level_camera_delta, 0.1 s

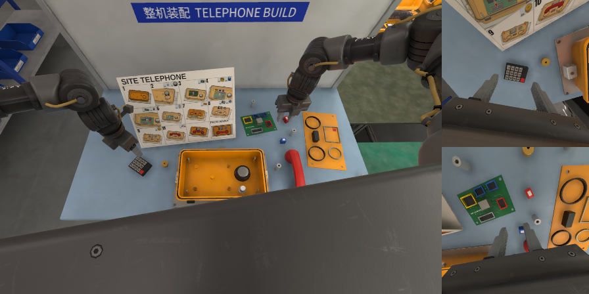R 261 646 453, -1 100 0, 100 1 10, 34. L -328 628 306, 0 100 0, 82 0 -57, 70. Base. Camera 1558, 0 90 44, 100 0 0

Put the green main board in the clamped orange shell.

R501499499500500500500 L500499499500500500500 B515501550
